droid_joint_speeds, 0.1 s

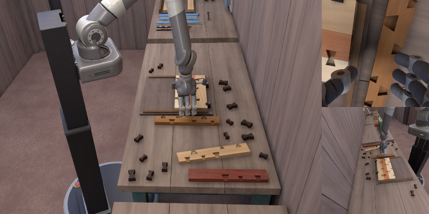R joints -4 50 -30 126 64 27 13, 429 -169 74, 0 -2 -100, -25 -97 2, 59, tips 0 -43 176, 30 40 178, 0 40 178, -30 40 178. Torso joints 955. Base. Camera -101 -1385 1077, 25 76 -60, 94 -34 -4

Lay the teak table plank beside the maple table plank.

[0.26, 0.17, 0.08, -0.10, 0.27, 0.03, 0.01, 0.61, 0.000, 0.000, 0.000, 0.000, 0.000, 0.000, 0.000, 0.000, 0.000, 0.000, 0.000, 0.000, -0.001, 0.000, 0.000, 0.00]
